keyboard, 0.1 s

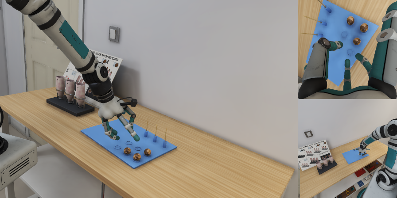R -53 460 890, 42 90 14, -86 44 -27, 49, tips 0 -33 146, 112 -36 130, 19 27 147, -19 26 147, -113 -37 129. Base. Camera 1372, 4 34 94, 99 -11 0

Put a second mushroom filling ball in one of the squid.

> d4 f8 s6 e1
